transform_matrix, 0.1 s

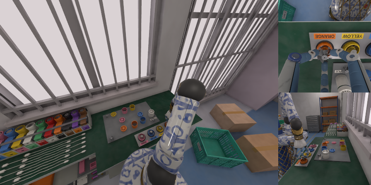R 336 -325 816, 0 1 -100, 50 86 0, 35, tips 0 -25 146, 21 12 146, -23 13 146. Base. Camera 18 115 1548, 70 -32 -63, -42 -91 0
matrix: -0.864 0.504 0.000 0.336 0.504 0.864 0.005 -0.325 0.002 0.005 -1.000 0.816; gripper: 0.035; thumb: 0.000 -0.025 0.146; index: 0.021 0.012 0.146; middle: -0.023 0.013 0.146
base: 0.000 0.000 0.000

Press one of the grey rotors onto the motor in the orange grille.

matrix: -0.863 0.505 0.001 0.335 0.505 0.863 0.003 -0.325 0.001 0.004 -1.000 0.809; gripper: 0.020; thumb: 0.000 -0.013 0.141; index: 0.006 0.003 0.139; middle: -0.007 0.004 0.139
